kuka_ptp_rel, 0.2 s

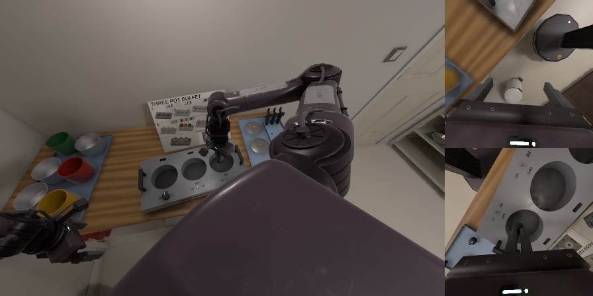R joints 58 78 -78 122 -77 -15 36, 342 -318 172, 0 0 -100, 100 9 0, 7. L joints 110 42 -127 112 -62 5 -113, 436 193 215, 0 -1 -100, -100 -1 0, 110. Torso joints 920. Base. Head -49 55. Camera 103 -56 760, 37 -43 -82, -76 -65 0

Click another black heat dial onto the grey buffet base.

R: PTP_REL {A1 5.79, A2 -7.71, A3 -5.99, A4 -0.05, A5 -1.60, A6 -1.34, A7 -7.82}
R: GRIP(0.0)
L: PTP_REL {A1 0.05, A2 0.03, A3 0.01, A4 0.03, A5 -0.03, A6 0.03, A7 0.00}
